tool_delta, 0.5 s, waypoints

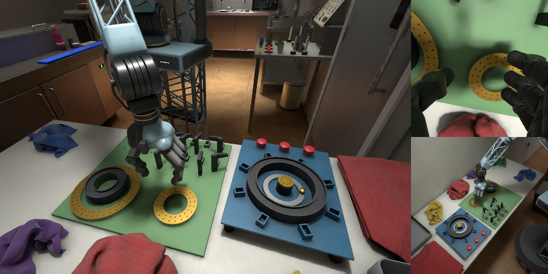R -145 425 410, 1 100 0, 100 -1 -4, 70, tips 0 -48 176, 30 45 178, 0 46 178, -30 46 178. Camera 533, -2 60 80, 100 3 0

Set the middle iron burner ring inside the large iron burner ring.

R511310521501501500501t500500500i500500500m500501500r500500500
